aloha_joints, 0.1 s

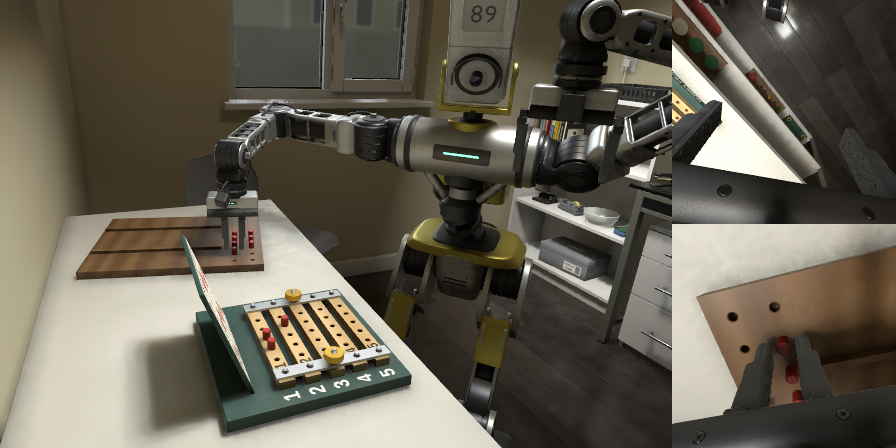R joints 83 101 -90 118 -92 84 -20, 293 -453 45, 0 0 -100, 60 -80 0, 22. L joints 149 47 -110 111 -45 101 -119, 317 191 321, 0 0 -100, 0 100 0, 110. Torso joints 287. Base. Camera 1116 202 486, -84 -41 -35, -45 89 4
[2.598, 0.829, -1.912, 1.930, -0.791, 1.762, -2.082, 1.00, 1.450, 1.763, -1.563, 2.062, -1.605, 1.462, -0.348, 0.20, 0.287, 0.000, 0.000, 0.000]

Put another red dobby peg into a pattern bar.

[2.598, 0.829, -1.912, 1.931, -0.791, 1.762, -2.082, 1.00, 1.427, 1.758, -1.586, 2.058, -1.623, 1.419, -0.345, 0.20, 0.287, 0.000, 0.000, 0.000]
